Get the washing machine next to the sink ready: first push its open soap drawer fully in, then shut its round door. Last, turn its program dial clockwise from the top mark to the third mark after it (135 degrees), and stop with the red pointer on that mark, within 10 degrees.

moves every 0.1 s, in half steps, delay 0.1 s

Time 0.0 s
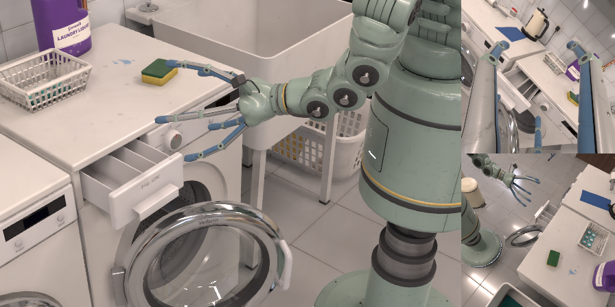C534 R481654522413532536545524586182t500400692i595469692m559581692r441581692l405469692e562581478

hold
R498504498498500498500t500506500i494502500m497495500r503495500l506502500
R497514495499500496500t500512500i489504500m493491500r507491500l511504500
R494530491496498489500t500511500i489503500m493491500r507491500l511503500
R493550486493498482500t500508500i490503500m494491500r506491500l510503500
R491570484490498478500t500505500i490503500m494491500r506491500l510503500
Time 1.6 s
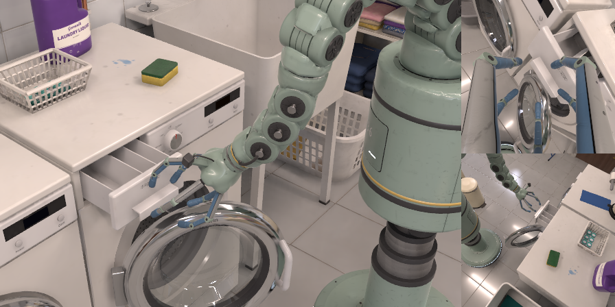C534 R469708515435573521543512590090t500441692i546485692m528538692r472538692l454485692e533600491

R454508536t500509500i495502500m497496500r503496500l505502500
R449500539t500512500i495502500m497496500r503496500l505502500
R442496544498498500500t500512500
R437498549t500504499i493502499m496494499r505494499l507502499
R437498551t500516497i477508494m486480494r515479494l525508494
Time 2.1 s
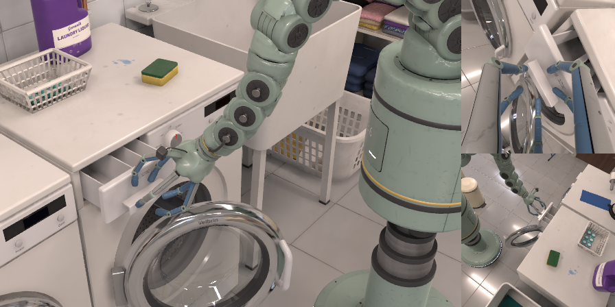C534 R456709525436574520541511590069t500456692i537488691m522531691r477532692l462488692e522600506

R442498546t500527492i463512487m477469487r523468486l538512486
R451500539t500500501i510497502m506509502r495507501l492498501
R461500531r485520506
R469500522t500485504i527491507l473491508
R475504522i511496502m508511502r489515504
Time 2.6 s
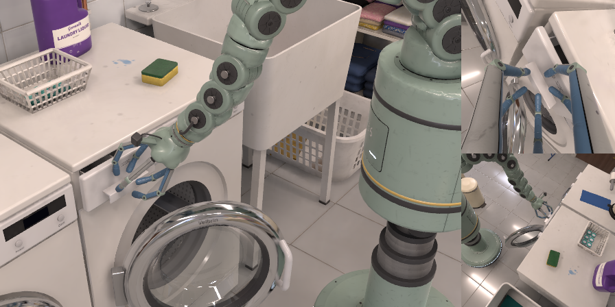C534 R444709534436574520541511590065t500460691i535489691m522530691r477532691l463488691e514601519

R480500516i507498501m505507501r498502500
R488500510m504506501r501499500
Ri503499500
R493498505
Ri503499501
hold
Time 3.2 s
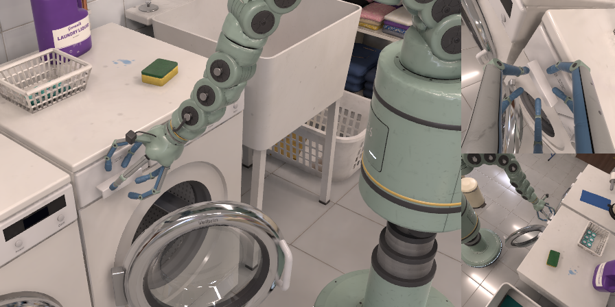C534 R442709536436574520541511591068t500460691i538488691m523532691r476533692l461487691e513602521

R493498503
R501500496
R515500487500500498500i504499501m505506502
R538502473
R560504463501498496500i499500500m499499500
R582512459501496494500i498501499m497496499e538494442
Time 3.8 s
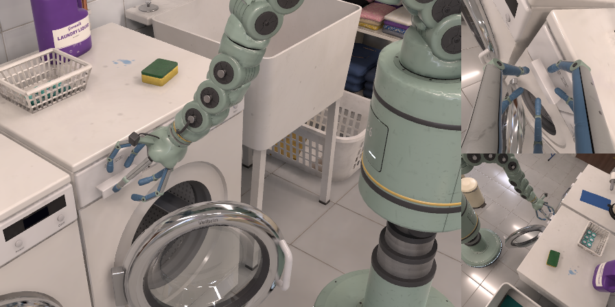C534 R449710531437575520541510591073t500460691i541487692m527537693r476533692l461487691e517601514

R594516460501498494500m497495499
R603522465502498492500i498501500
R603526474504498493500
R603532484504498493500e548520444
R604536490504498493500
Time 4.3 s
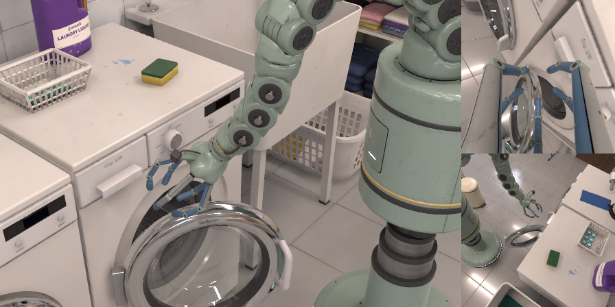C534 R473715524440578519538507592069t500460691i538488692m524533692r476533692l461487691e530603498

R603538496502498492500
R601540504502498492500
R598542507502498492500e534544474
R599546514504498493500e531552480
R596546517504498493500
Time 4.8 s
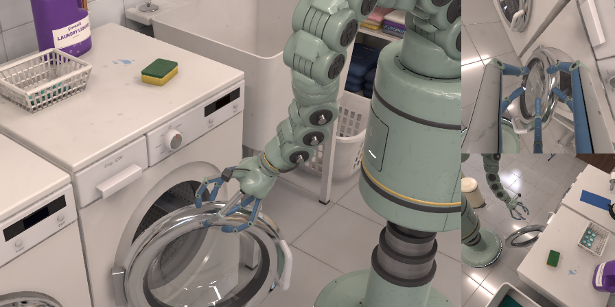C534 R500726524444581518536504593069t500460691i538488692m524533692r476533692l461487691e541615490

R592544520504498493500
R584542521502498492500
R566536515501498496500
R546524513501498496500
R527514509
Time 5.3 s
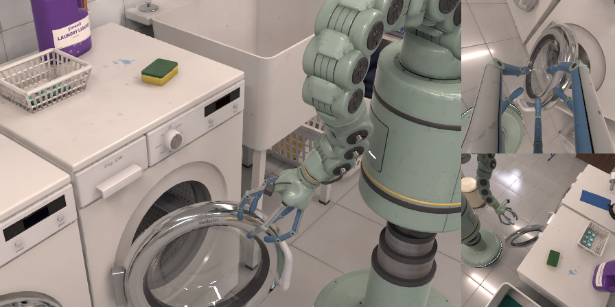C534 R522737529448583519535500594069t500460691i538488692m524533692r476533692l461487691e549629487

R511506504
hold
hold
hold
R500504502
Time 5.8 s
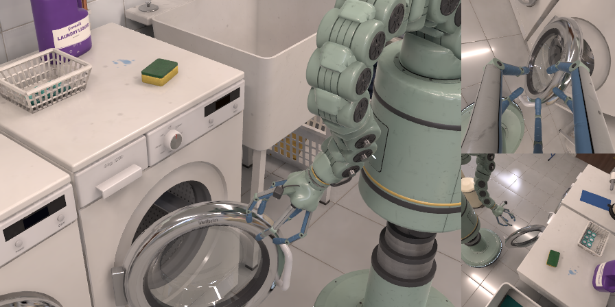C534 R524738530449584519534500594069t500460691i538488692m524533692r476533692l461487691e550630487

R500516502e493516505
R500532500e495532503
R500546498e498546500
R500554500e500554500
R500560500e500558500
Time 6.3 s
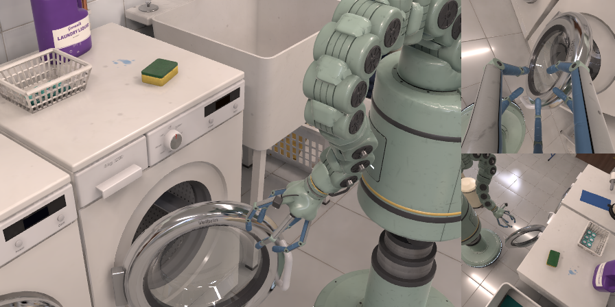C534 R524747530449584519534500594069t500460691i538488692m524533692r476533692l461487691e549639488

R500554500e500554500
R500546500e500546500
R500544500e500542500
R500536500e500536500
R500522500e500522498
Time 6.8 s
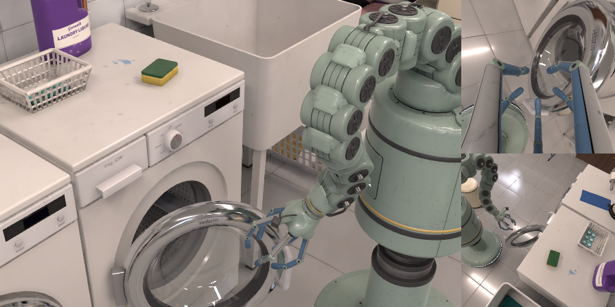C534 R524760530449584519534500594069t500460691i538488692m524533692r476533692l461487691e549652488

hold
hold
hold
hold
hold
R498502510
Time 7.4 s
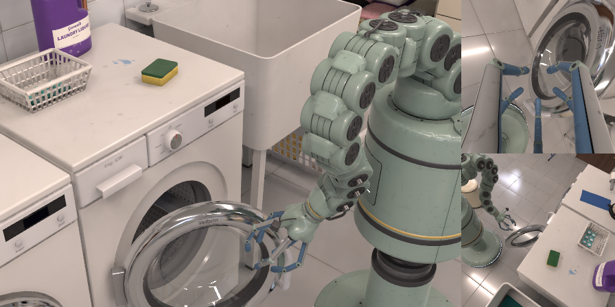C534 R524761530449584519534500594069t500460691i538488692m524533692r476533692l461487691e549653488

R494502521
R490500539
R487500553
R485504566502502500500
R485506576504502501500
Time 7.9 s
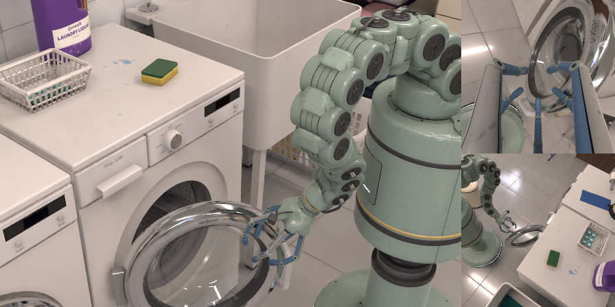C534 R521761541449584519535499594068t500460691i538488692m523531692r476533692l461487691e543654499

R484506582504502501500e476514569
R483506586504502501500
R478506587504504501500m501502500
R474506589506504499500m501501500
R468504589
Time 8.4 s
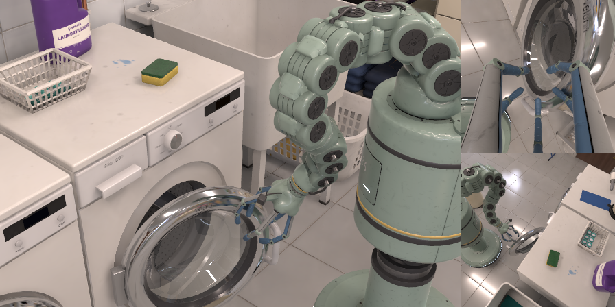C534 R516763564450583524537495593069t500460691i538488692m524532692r476533692l461487691e535656520

R462504586504502501500
R459504582504504501500
R460502576504504499500e486482591
R465500562504502501500e491484576
R471500545
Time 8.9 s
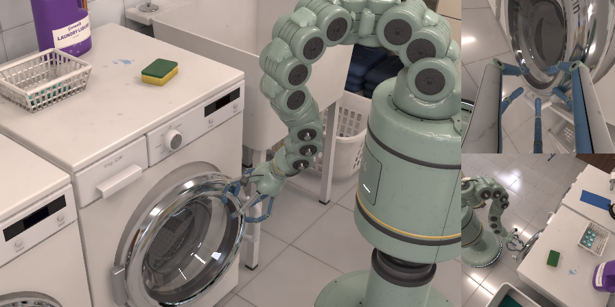C534 R506764585451582529539492592069t500460691i538488692m524533692r476533692l461487691e530651546

R477500534502500500500
R478500528502502500500
R479500522
R482500521i502499500
R487500516500500500500i506498501m505507502
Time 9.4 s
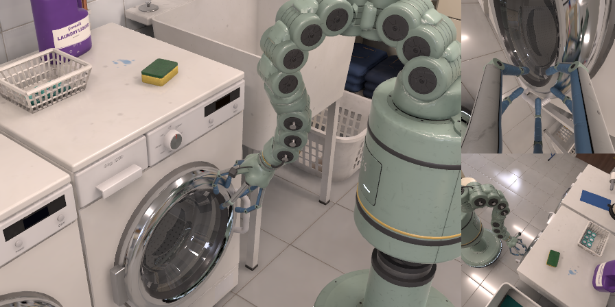C534 R501764592451582530540490591067t500460691i535489691m522530691r476533692l461487691e529649556

Rm503504501
R497500504m504506501
Ri507498501m505507502
hold
R496498501i508497501m506508502
R497492495501502504500i509497501m507509502
R497480485506502509500i510497502m507510502
